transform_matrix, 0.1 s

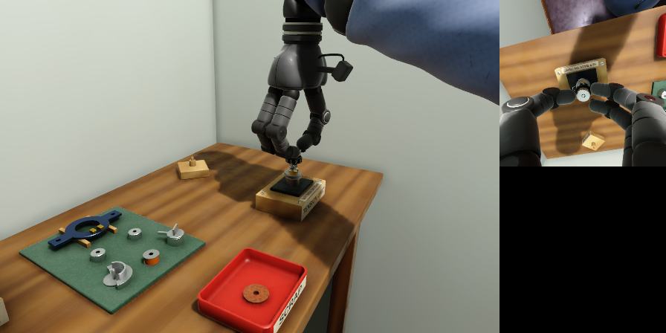R 790 -70 95, 1 0 -100, -42 91 0, 22, tips 0 -23 159, 15 21 160, -15 21 160. Base. Camera 287 188 289, 88 -31 -37, -33 -94 1
matrix: -0.906 -0.422 0.009 0.790 -0.422 0.906 0.003 -0.070 -0.009 -0.001 -1.000 0.095; gripper: 0.022; thumb: 0.000 -0.023 0.159; index: 0.015 0.021 0.160; middle: -0.015 0.021 0.160
base: 0.000 0.000 0.000

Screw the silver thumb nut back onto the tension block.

matrix: -0.695 -0.719 0.013 0.791 -0.719 0.695 0.002 -0.069 -0.010 -0.008 -1.000 0.095
